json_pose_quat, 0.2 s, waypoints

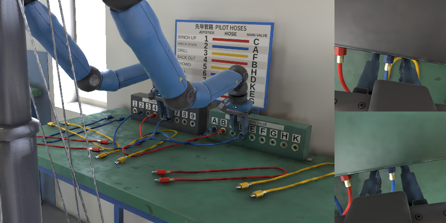R 673 -256 79, 25 1 -97, 0 -100 -1, 34. L 676 104 78, 31 0 -95, 0 -100 0, 34. Base. Camera -579 -870 495, 77 59 -25, 62 -79 2
{"right": {"position": [0.673, -0.256, 0.079], "rotation": [0.003, -0.992, 0.002, -0.126], "gripper": 0.034}, "left": {"position": [0.676, 0.104, 0.078], "rotation": [0.001, -0.988, -0.001, -0.155], "gripper": 0.034}, "base": [0.000, 0.000, 0.000]}

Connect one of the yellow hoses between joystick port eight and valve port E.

{"right": {"position": [0.665, -0.256, 0.117], "rotation": [0.002, -0.992, 0.010, -0.126]}, "left": {"position": [0.667, 0.102, 0.116], "rotation": [0.000, -0.988, 0.008, -0.155]}}
